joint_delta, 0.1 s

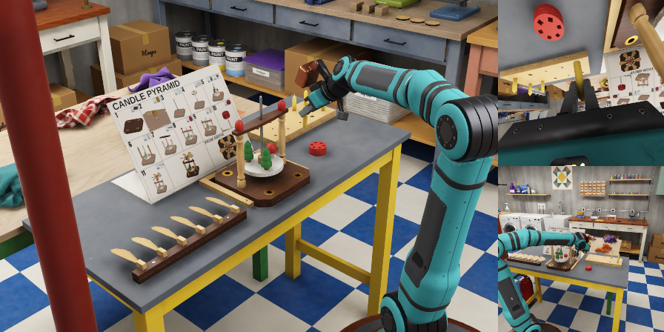R joints 30 -15 118 33 41 -48, 594 -216 149, 71 0 -71, 0 100 0, 13. Base. Camera -463 1129 904, 61 -63 -48, -73 -68 -3

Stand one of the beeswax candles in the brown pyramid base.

R458445532455502571487 B500500500
